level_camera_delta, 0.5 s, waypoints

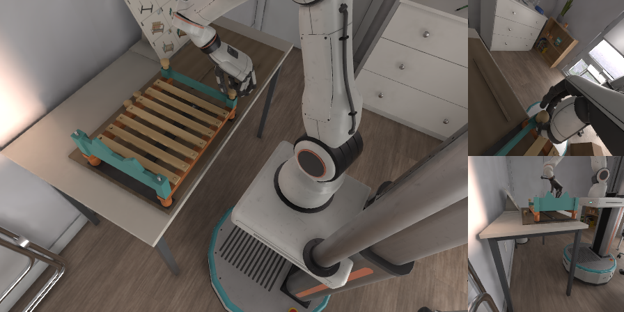R 50 680 710, -1 100 -1, 100 1 -5, 36, tips 20 37 177, 34 94 178, 9 94 178, -14 57 89, -31 58 79. Base. Camera 1617, 7 84 54, 100 -8 0

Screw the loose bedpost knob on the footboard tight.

R499499499502383500487t502508500i500494500m500495500r500500505l501497505 B500500500
